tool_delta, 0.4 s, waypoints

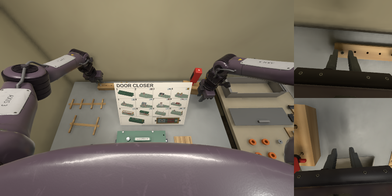R 338 648 372, 0 100 0, 1 0 -100, 30. L -351 687 529, -1 98 21, 100 1 1, 25. Base. Head 0 60. Camera 769, 0 87 49, 100 0 0

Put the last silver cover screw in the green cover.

R500500500 L497499522499500500500 B500500500 E500500
